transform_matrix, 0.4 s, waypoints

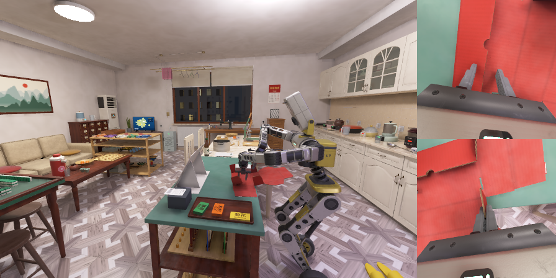R 397 -114 837, 33 4 -94, 17 -99 1, 2. L 477 77 814, 4 -35 -94, -99 -11 -1, 44. Base. Camera 415 1352 1353, 24 -95 -18, -97 -24 -1
right matrix: 0.928 0.167 0.334 0.397 0.161 -0.986 0.044 -0.114 0.336 0.013 -0.942 0.837; gripper: 0.002
left matrix: 0.102 -0.994 0.044 0.477 -0.931 -0.111 -0.348 0.077 0.351 -0.005 -0.936 0.814; gripper: 0.044
base: 0.000 0.000 0.000

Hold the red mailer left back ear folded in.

right matrix: 0.981 0.161 -0.111 0.427 0.160 -0.987 -0.024 -0.111 -0.114 0.005 -0.994 0.842; gripper: 0.003
left matrix: 0.108 -0.994 0.024 0.476 -0.934 -0.110 -0.340 0.078 0.341 0.014 -0.940 0.803
